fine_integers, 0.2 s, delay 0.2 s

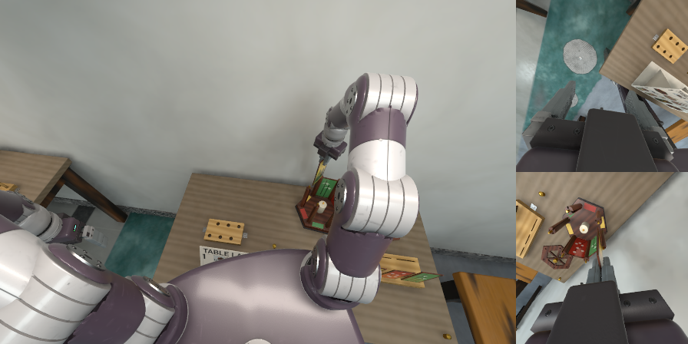R 450 -362 362, 6 -8 -99, 84 55 1, 6. L 280 420 406, -1 -1 -100, 0 -100 1, 94. Base. Camera 12 -14 1019, 55 -12 -83, -21 -98 0
45012,-36156,36231,14521,26810,-664,630,27966,41963,40609,31360,-10,-131,9400,0,0,0

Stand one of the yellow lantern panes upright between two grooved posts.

45071,-36054,36361,14781,26953,46,28,28002,41973,40590,31360,-11,-123,9400,15,10,1
